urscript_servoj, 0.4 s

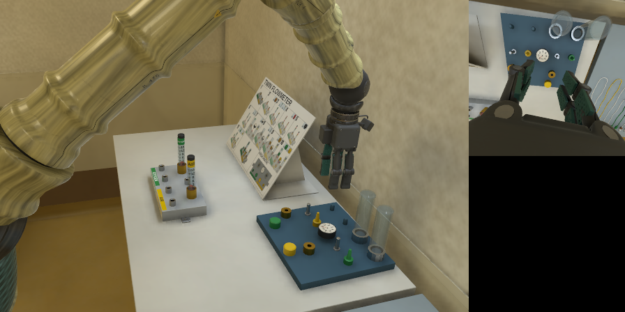R joints 140 26 3 90 -28 -52 48, 796 -442 220, 0 0 -100, -70 -72 0, 55. Torso joints 690. Base. Camera -102 -822 743, 71 54 -45, 62 -78 3
servoj([2.4451, 0.4535, 0.0546, 1.5657, -0.4876, -0.9020, 0.8310])
rq_move(130)
set_torso([0.690])
set_base([0.000, 0.000, 0.0000])

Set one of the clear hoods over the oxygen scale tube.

servoj([2.4013, 0.5754, 0.0878, 1.4198, -0.5837, -0.9995, 0.5232])
set_torso([0.691])
